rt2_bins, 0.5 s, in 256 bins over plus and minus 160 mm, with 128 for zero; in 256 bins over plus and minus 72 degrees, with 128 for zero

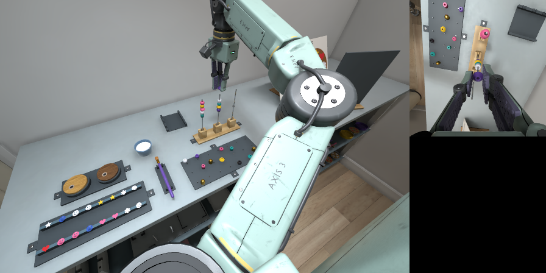R 694 -346 231, 0 0 -100, 98 20 0, 17. Base. Head -28 45. Camera 228 -38 524, 63 -33 -71, -46 -89 0

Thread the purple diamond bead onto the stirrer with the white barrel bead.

0 128 129 104 128 128 128 231 128 128 128 128 128
